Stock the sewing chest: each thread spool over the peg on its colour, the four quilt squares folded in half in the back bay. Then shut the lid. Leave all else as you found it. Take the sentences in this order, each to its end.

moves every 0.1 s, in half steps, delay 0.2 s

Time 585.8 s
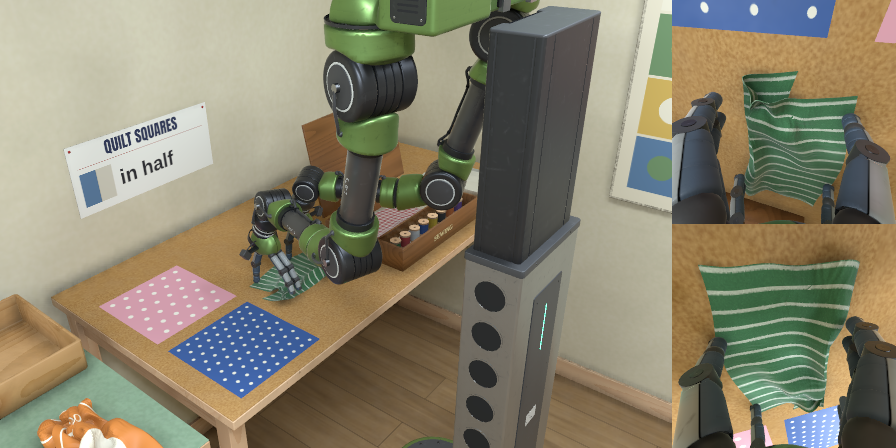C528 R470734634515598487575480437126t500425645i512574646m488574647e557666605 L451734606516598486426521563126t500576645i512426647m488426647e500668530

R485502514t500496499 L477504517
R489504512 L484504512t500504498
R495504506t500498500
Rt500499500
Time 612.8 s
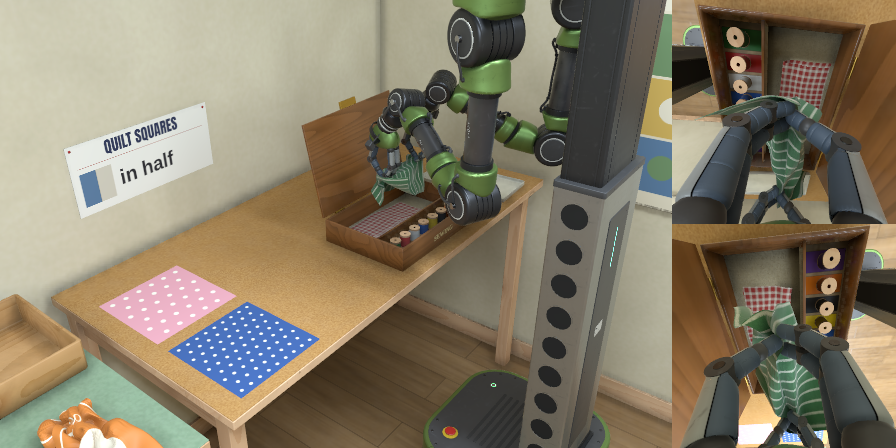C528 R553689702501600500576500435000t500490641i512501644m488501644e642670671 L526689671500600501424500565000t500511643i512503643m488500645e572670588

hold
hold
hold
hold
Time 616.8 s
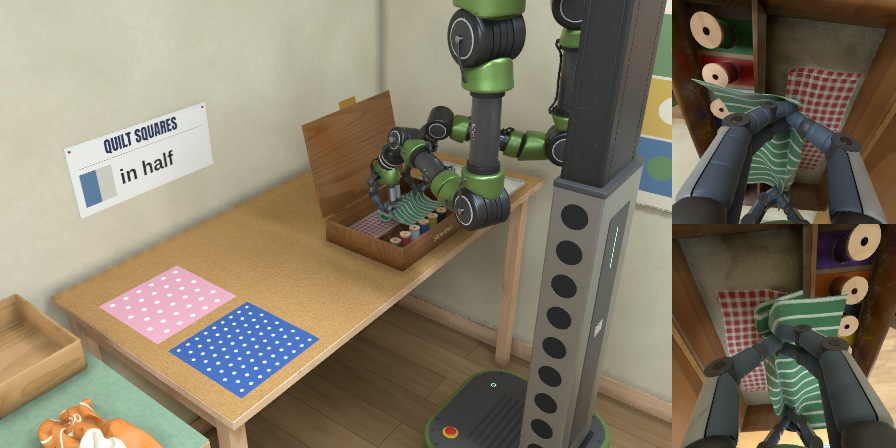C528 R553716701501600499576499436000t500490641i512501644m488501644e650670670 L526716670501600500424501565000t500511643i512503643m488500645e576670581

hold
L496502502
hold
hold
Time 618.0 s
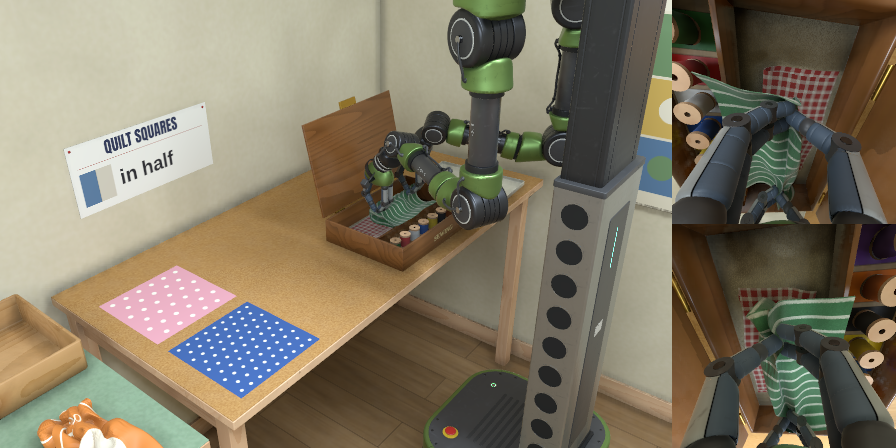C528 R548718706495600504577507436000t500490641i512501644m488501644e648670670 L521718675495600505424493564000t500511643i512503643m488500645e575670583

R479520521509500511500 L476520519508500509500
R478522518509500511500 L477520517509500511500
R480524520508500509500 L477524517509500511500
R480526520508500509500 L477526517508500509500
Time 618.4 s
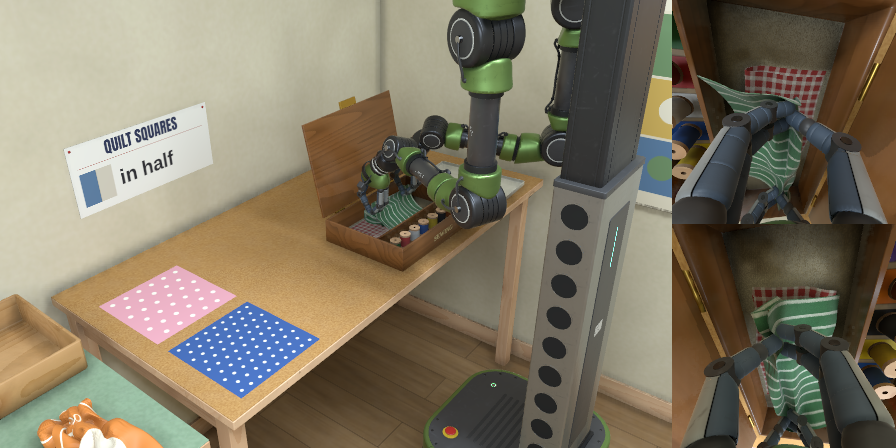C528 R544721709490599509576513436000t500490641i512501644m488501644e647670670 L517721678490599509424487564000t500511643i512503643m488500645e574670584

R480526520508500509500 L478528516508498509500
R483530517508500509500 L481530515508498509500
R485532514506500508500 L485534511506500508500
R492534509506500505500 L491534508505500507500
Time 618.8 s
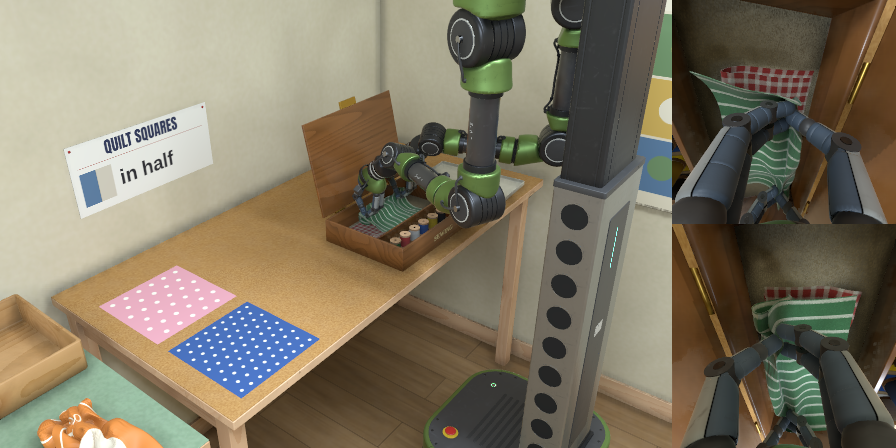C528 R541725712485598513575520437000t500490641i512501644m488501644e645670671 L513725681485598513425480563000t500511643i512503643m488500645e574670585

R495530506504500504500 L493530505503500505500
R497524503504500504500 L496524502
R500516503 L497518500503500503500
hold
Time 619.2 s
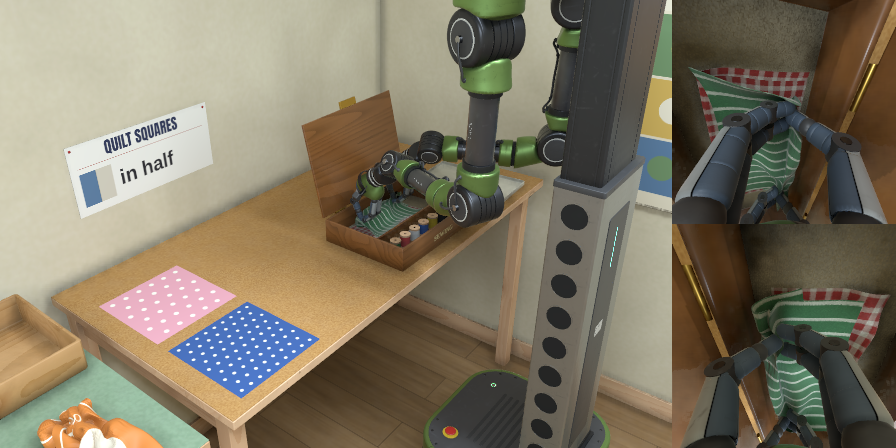C528 R538730714482597516574524438000t500490641i512501644m488501644e645670671 L511730683481597516426475563000t500511643i512503642m488500645e573670586

hold
L500502497
hold
hold
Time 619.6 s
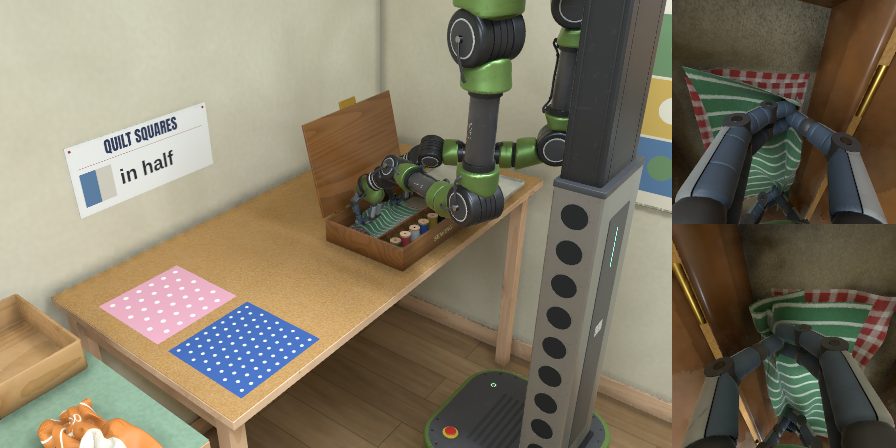C528 R538731714480597517574526438000t500490641i512501644m488501644e645670671 L511732683480597517426474562000t500511643i512503642m488500645e573670586

R504492498497500497500 L501492496497500497500
R505482497494502495500 L502480494494500495500
R510466495491502489500 L507466493491500489500
R511454494488500484500 L509454490486500485500
R514444491486500482500 L512444489485500484500
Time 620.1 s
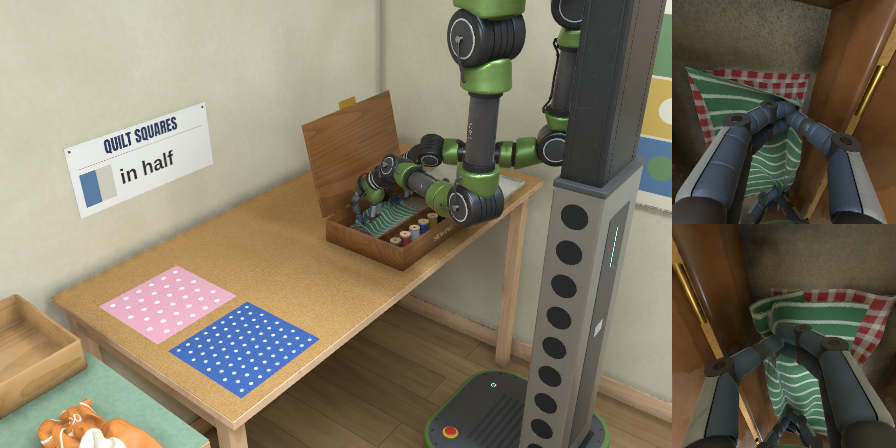C528 R538730714481597516574525438000t500490641i512501644m488501644e645670671 L511731683482597516426475563000t500511643i512503642m488500645e573670586

R515440489485500481500 L512440489483500483500
R515438489486500482500 L511438488483500483500
R514438491485500484500 L512438487486500482500
R515438489485500484500 L512438487486500482500
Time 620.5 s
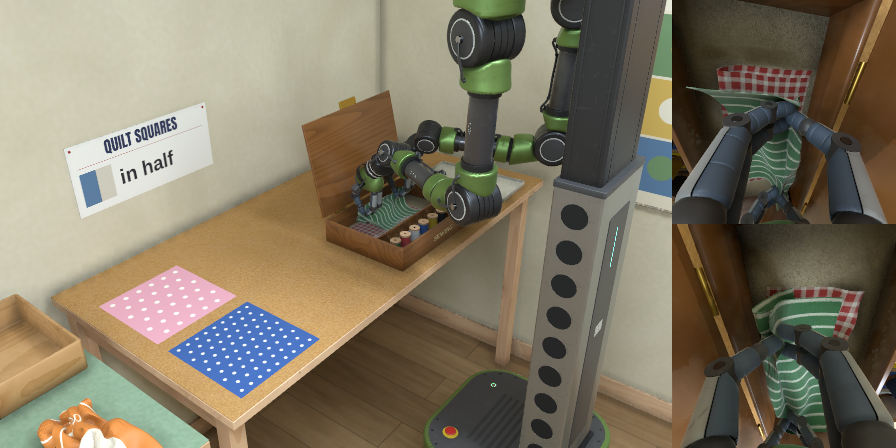C528 R540723712490599509576514436000t500490641i512501644m488501644e642670672 L513723681489599509425486564000t500511643i512503643m488500645e572670588

R515440489486500482500 L515440486486500482500
R516442488485500481500 L516444485483500483500
R519444485485500481500 L517444483483500483500
R524444481485500481500 L521444479483500483500
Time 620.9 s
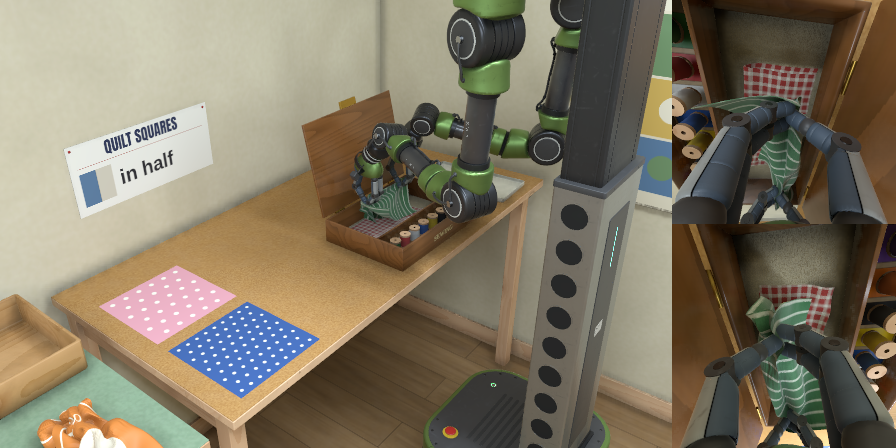C528 R542713711498600501576502435000t500490641i512501644m488501644e639670673 L515713679499600502424498565000t500511643i512503643m488500645e570670592

R528444477485500481500 L525444477485500481500
R532448475483500480500 L529446473483500480500
R535452472483500480500 L533452468483500480500
R538462469483500480500 L536462468482500481500
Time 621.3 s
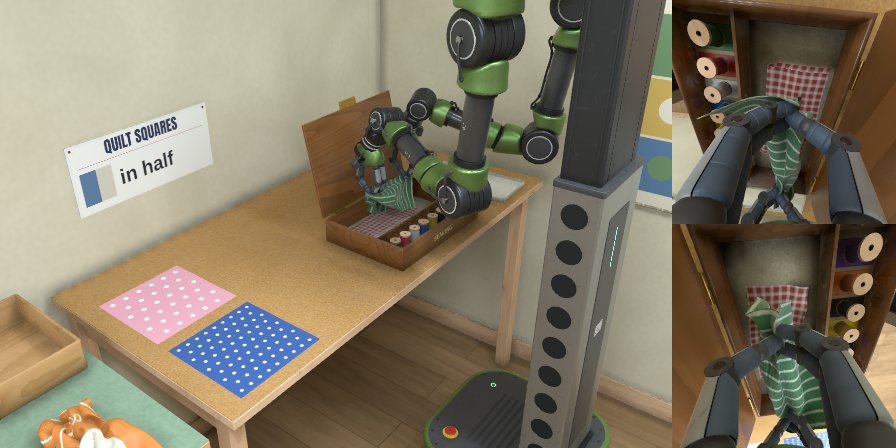C528 R546704708508599493576489436000t500490641i512501644m488501644e634669674 L519704676508599493424511565000t500511643i512503643m488500645e568670596

R539474468485500481500 L538474466483500483500
R545486465485500481500 L542488462483500483500
R550496461486500482500 L548498457486500482500
R554504457486500482500 L551506454485498484500
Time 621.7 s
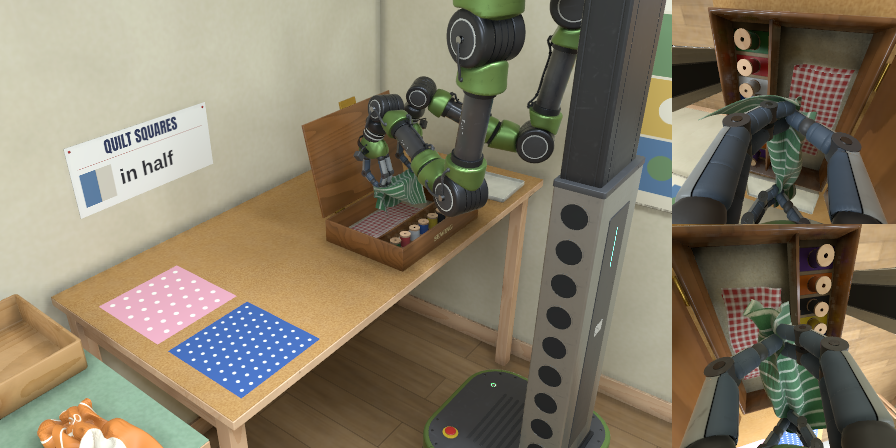C528 R552698703518597484574476437000t500490641i512501644m488501644e632669675 L525698672518597485426524563000t500511643i512503643m488500645e567669598

R551510457488500484500 L550510456486498485500
R543516466489500485500 L542516462486500485500
R532522475489500488500 L532522472489500488500
R522538484t500521489 L520538483492500491500
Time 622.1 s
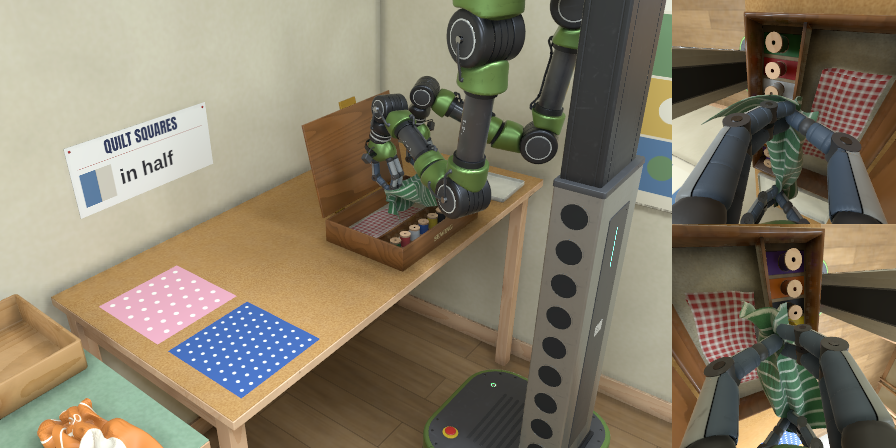C528 R560698696527594477571465440000t500490641i512500644m488501644e634670674 L532698665527594478428535560000t500511643i512503643m488500645e568670595

R512552492 L511552491
R504560498 L503560497
R497560503 L496560502
R487556512m500482490 L485556511
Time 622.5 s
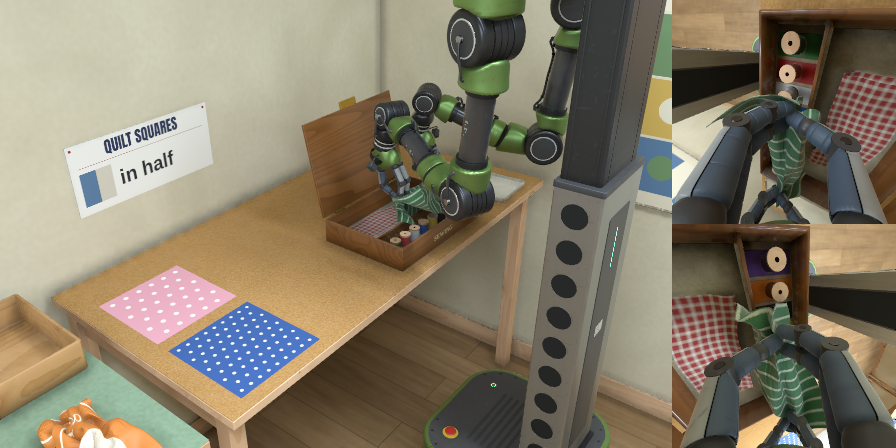C528 R564703693532591473570458442000t500490642i512500644m488501644e637670673 L537703661532591473431542559000t500510643i512503643m488500645e570670593

R477552523 L474552520
R468546530 L466546526501500501500
R464542532503500503500 L462542531502500504500
R462536534504500504500 L459536531503500505500
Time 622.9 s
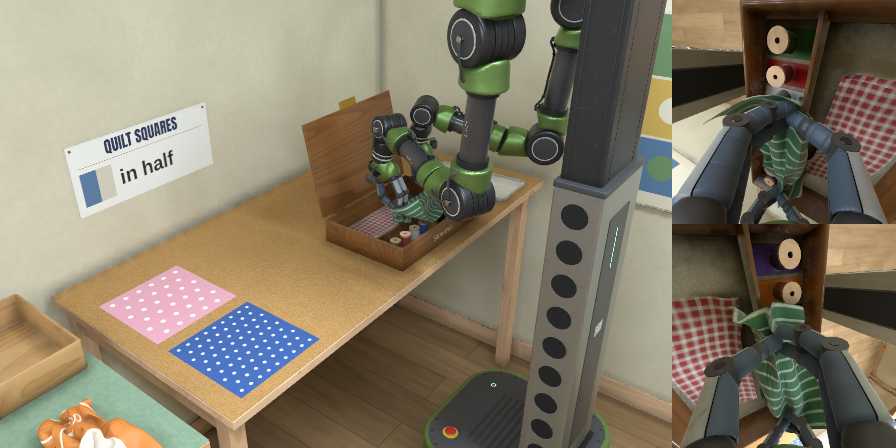C528 R562712694532591473569458442000t500490642i512500644m488501644e637670673 L535712663533590473431543558000t500510643i512503643m488500645e570670593

R461532535506500505500 L458532532505500507500
R461530535506500508500 L459532531506500508500
R461530535506500508500 L460532534508500509500
R461532535508500509500 L461534532508500509500
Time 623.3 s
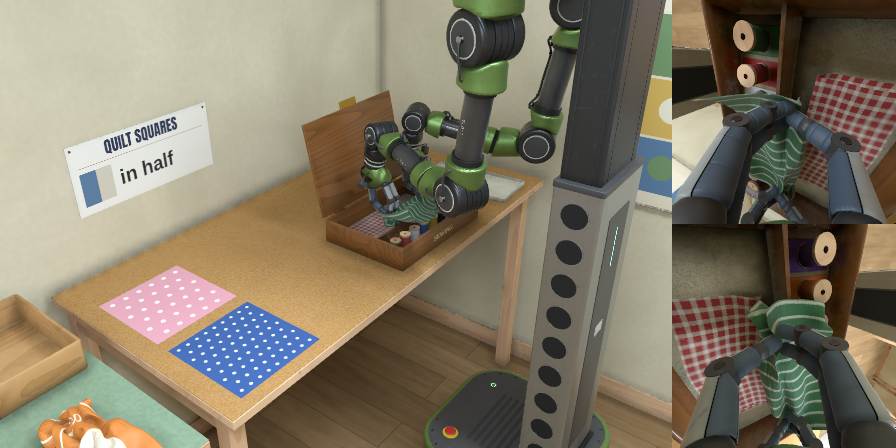C528 R556718699531591474570460441000t500490642i512500644m488501644e632669675 L529718668531591474430541559000t500510643i512503643m488500645e567669598

R464534535508502509500 L461534532509500511500
R465538533509502511500 L462538528509500511500
R468540530511500512500 L466540526511500512500
R475538523511500512500 L472536520509498511500
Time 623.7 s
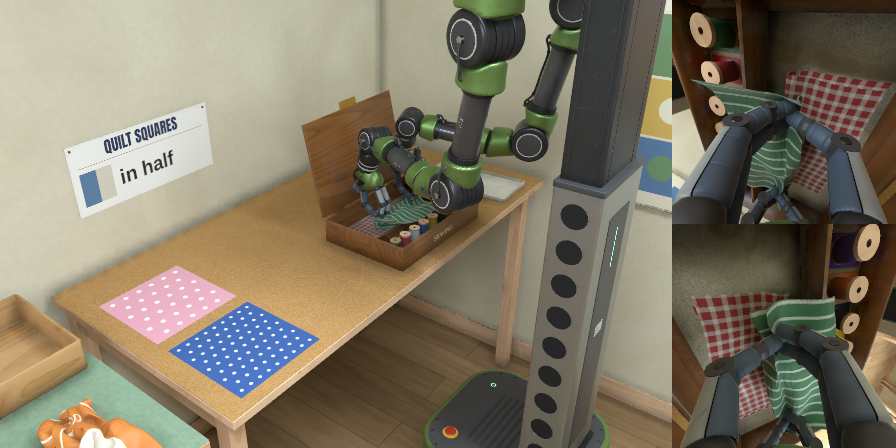C528 R549723705527594477572465440000t500490642i512500644m488501644e628668677 L523723673527594477429535561000t500510643i512503643m488500645e565669601

R483532517509500511500 L480532514508498509500
R491520510 L488522508506500508500
L495512503
R500504503
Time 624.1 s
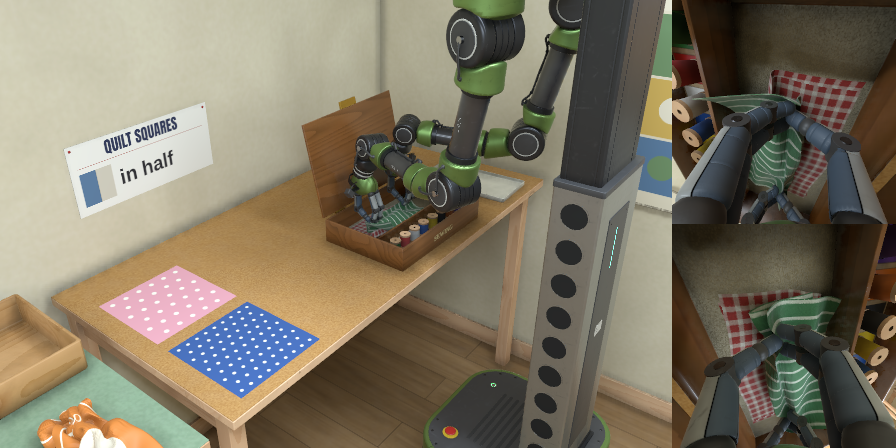C528 R544730709521596482574473438000t500490642i512501644m488501644e627668677 L517730678521596482427528562000t500510643i512503642m488500645e564668603

hold
hold
hold
hold
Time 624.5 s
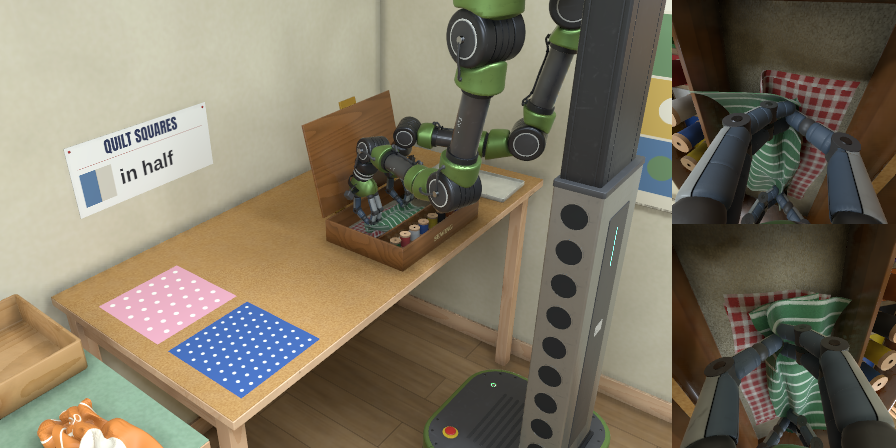C528 R544730709520597483574474438000t500490642i512501644m488501644e627668677 L517731678520597483427526563000t500510643i512503642m488500645e564668602

hold
hold
hold
hold
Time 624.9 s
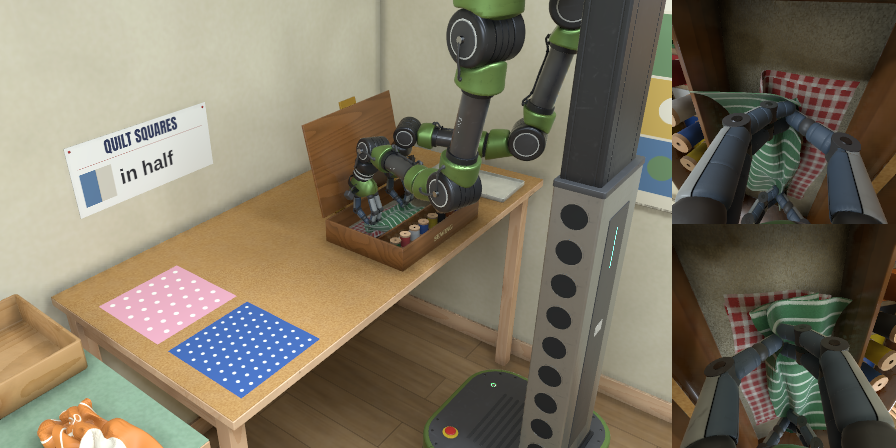C528 R544731709520597483574474438000t500490642i512501644m488501644e627668677 L517731678520597484427526563000t500510643i512503642m488500645e564669602

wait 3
R501488501501500501500 L499488499
R501476501503500503500 L499476499501498501500
R501456501504500504500 L499456499504498504500
R501442501506500505500 L500442497505498507500
R503430500506500508500 L501430496506500508500
R504426498506500508500 L502426494506500508500
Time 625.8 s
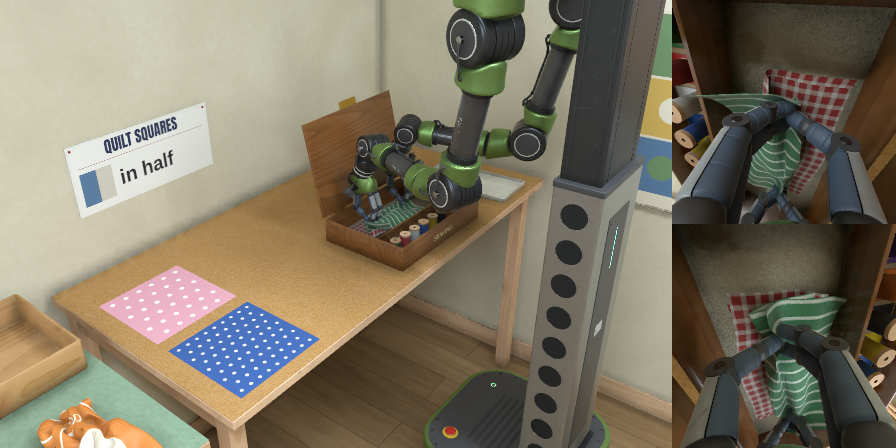C528 R544726709518597485574476438000t500490642i512501644m488501644e628668677 L517727678519597485426524563000t500510643i512503642m488500645e565669601

R507426495506500508500 L504426493506500508500
R507426495507502507500 L505426494506500508500
R510426495507502507500 L505426494506500508500
R510426495507500507500 L507426493506500508500
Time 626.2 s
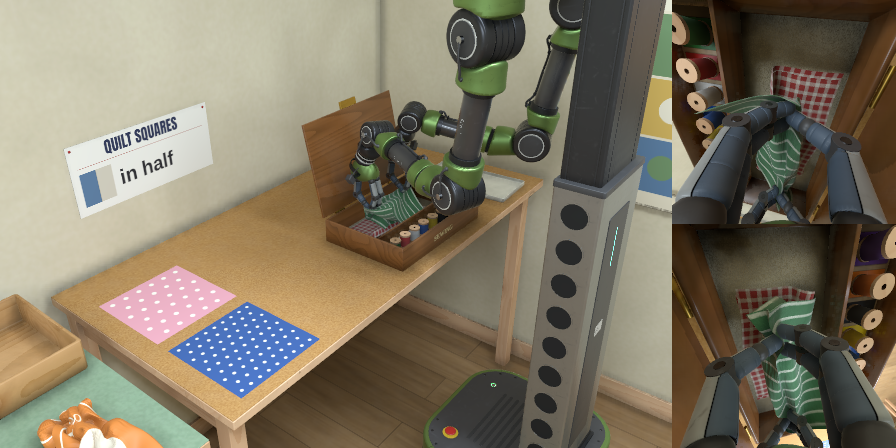C528 R544715709514598488575482437000t500490642i512501644m488501644e631669676 L517715678514598489425518564000t500510643i512503642m488500645e566669599

R511426494505500507500 L508426491505500507500
R511424494505500507500 L509426490503500505500
R512424492504500504500 L511426488503500505500
R512428492504500504500 L511428488503500505500
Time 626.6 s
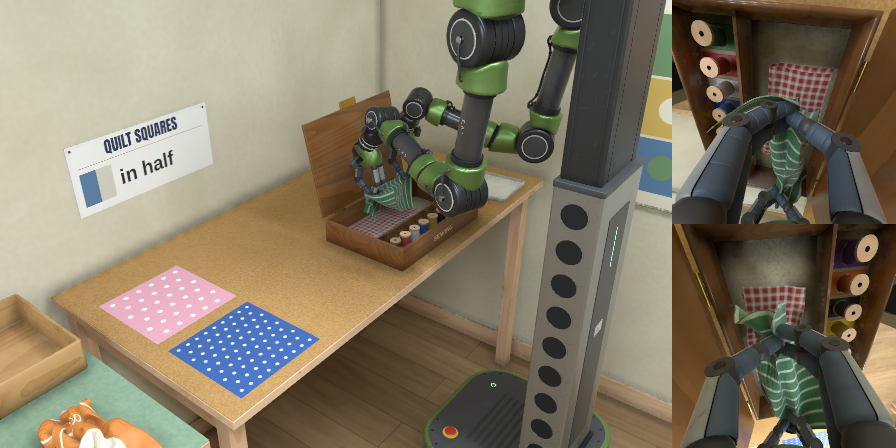C528 R545705708510599491576487436000t500490642i512501644m488501644e632669675 L518705677510599492425513564000t500510643i512503642m488500645e567669598

R512438492504500504500 L509438490
R509450492 L508450491502498504500
R507468495 L505468494
hold
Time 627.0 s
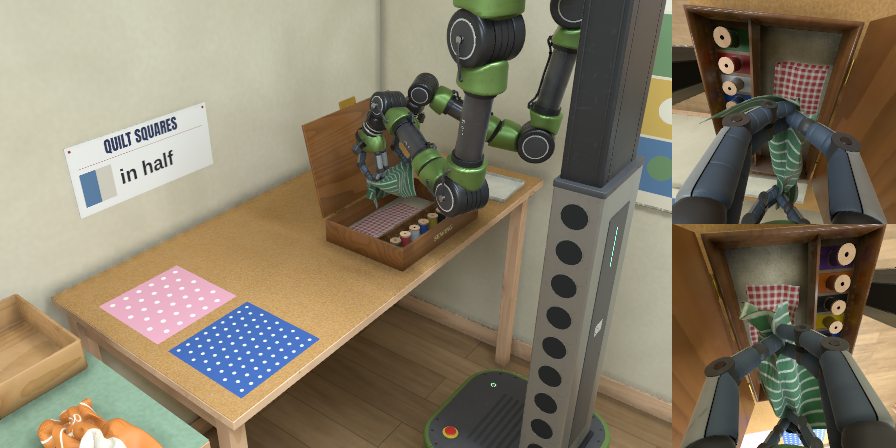C528 R547693707507600494576490436000t500490642i512501644m488501644e632669675 L520694676508600494424510565000t500510643i512503642m488500645e567669598

L500494497500500500500
hold
hold
hold
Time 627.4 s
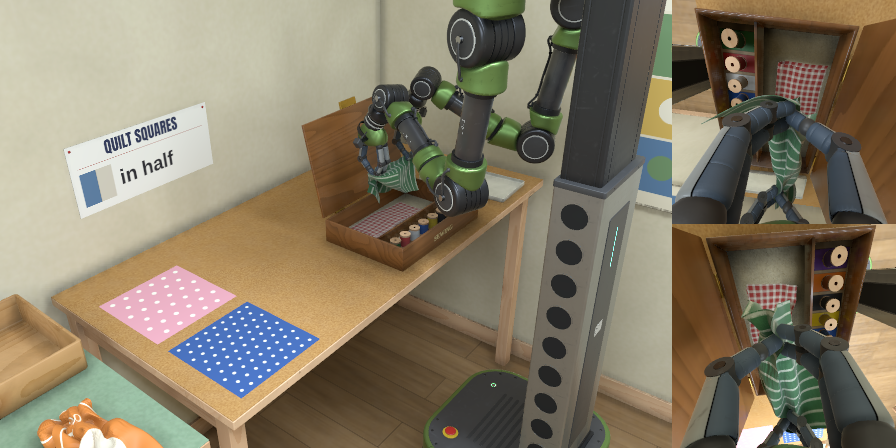C528 R547690706507600494576491436000t500490642i512501644m488501644e632669675 L520690675507600494424509564000t500510643i512503642m488500645e567669598

hold
hold
hold
hold
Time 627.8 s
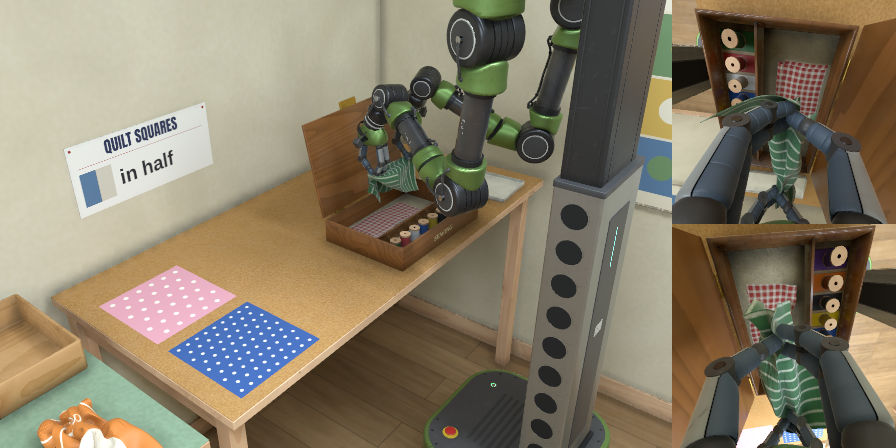C528 R547690706507600494576491436000t500490642i512501644m488501644e632669675 L520690675507600495424509564000t500510643i512503642m488500645e567669598

hold
hold
hold
hold
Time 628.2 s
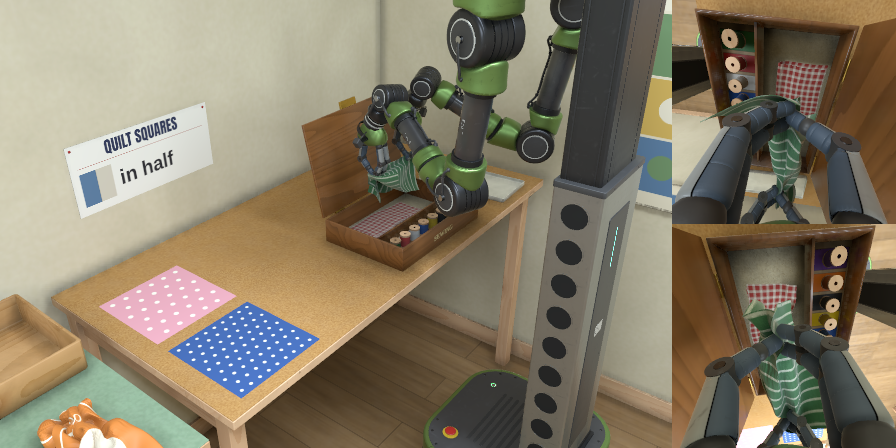C528 R547690706507600494576491436000t500490642i512501644m488501644e632669675 L520690675507600495424509564000t500510643i512503642m488500645e567669598

hold
B500502500
B500507500
B500516500
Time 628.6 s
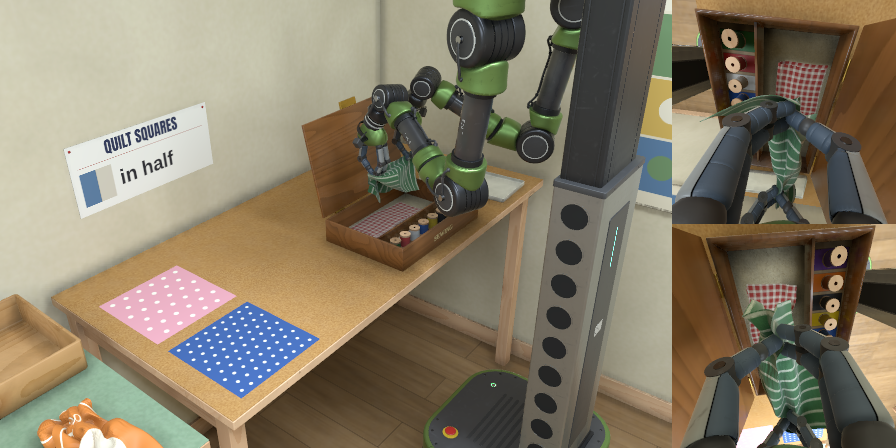C528 R547690706507600494576491436000t500490642i512501644m488501644e632669675 L520690675507600495424509564000t500510643i512503642m488500645e567669598

L497500495 B500526501
B500535501
B500543501
B500550501
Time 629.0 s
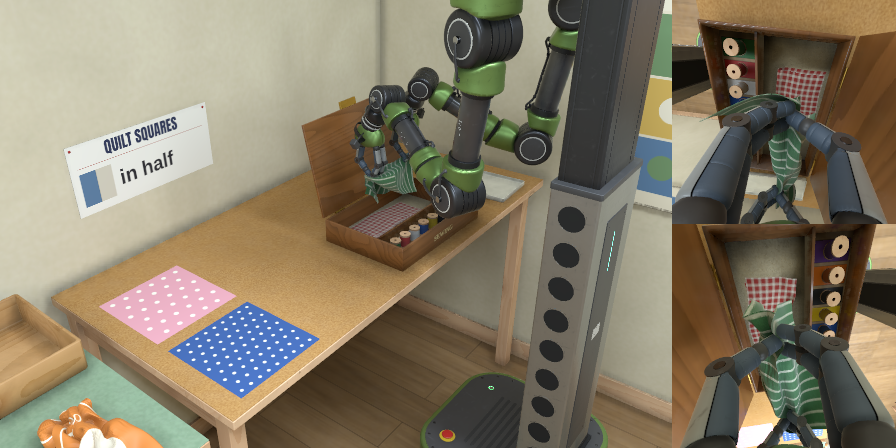C528 R544690702507600494576491436000t500490642i512501644m488501644e627669670 L517689671507600494424509564000t500510643i512503642m488500645e563669593

B500556501
B501560501
B501563501
B500565501
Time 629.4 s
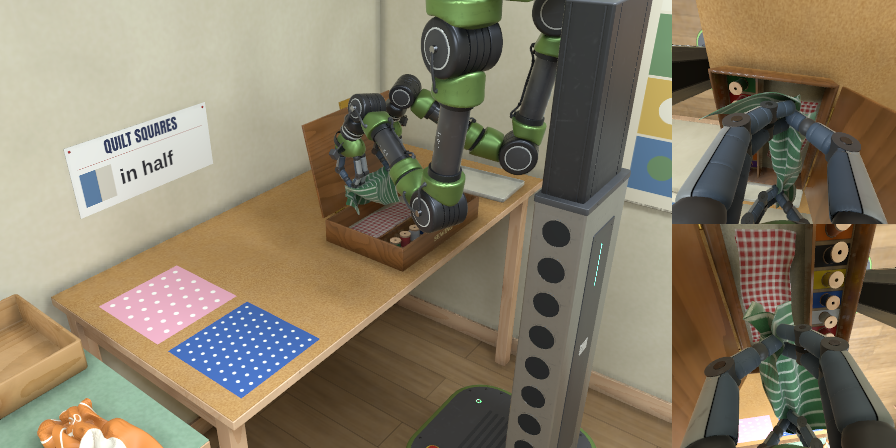C528 R529690685507600494577491436000t500490642i512501644m488501644e614669654 L502689654507600494424509564000t500510643i512503642m488500645e549669577

B500566501
R501498499 L500500497 B500566501
B500563501
B500559501
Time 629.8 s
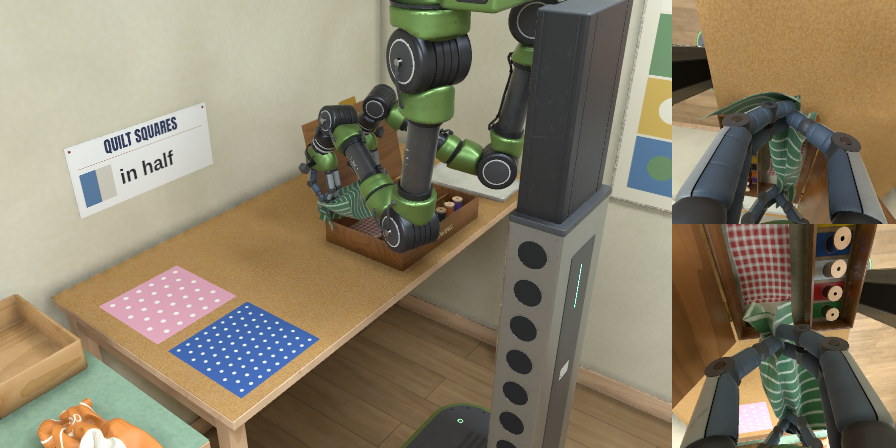C528 R510690664507600494577491437000t500490642i512501644m488501644e595669633 L484689632507600495424509564000t500510643i512503642m488500645e531669556

B500554501
B500548501
B500541501
B500533501
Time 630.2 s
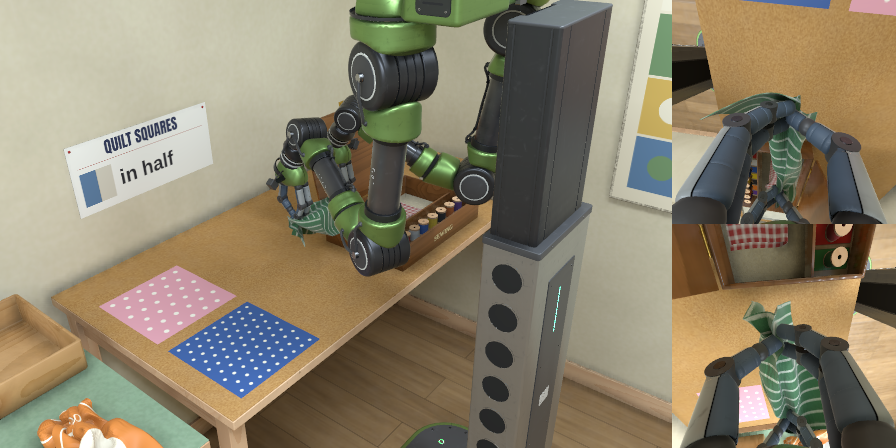C528 R493689643507600495577491437000t500490642i512501644m488501644e578669613 L466690611507600495423509564000t500510643i512503642m488500645e514669536

B500524500
B500514500
hold
hold
